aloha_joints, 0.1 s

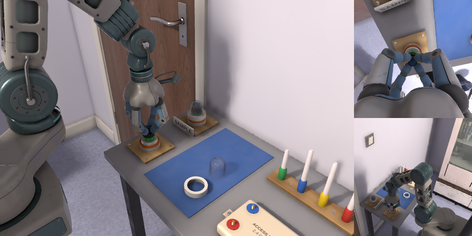R joints -36 44 9 135 0 36 145, 464 57 75, 0 0 -100, -90 -44 0, 18, tips 0 -20 155, 18 0 155, 0 17 154, -18 0 155. Torso joints 524. Camera 75 -551 591, 52 64 -56, 75 -66 -4
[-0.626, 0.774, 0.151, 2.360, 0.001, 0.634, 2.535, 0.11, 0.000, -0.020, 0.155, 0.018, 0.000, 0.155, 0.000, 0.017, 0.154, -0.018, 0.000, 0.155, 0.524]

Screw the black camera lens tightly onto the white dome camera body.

[-0.628, 0.776, 0.150, 2.358, 0.003, 0.633, 2.548, 0.02, 0.000, -0.006, 0.148, -0.004, 0.000, 0.141, 0.000, -0.003, 0.142, 0.006, 0.000, 0.141, 0.524]
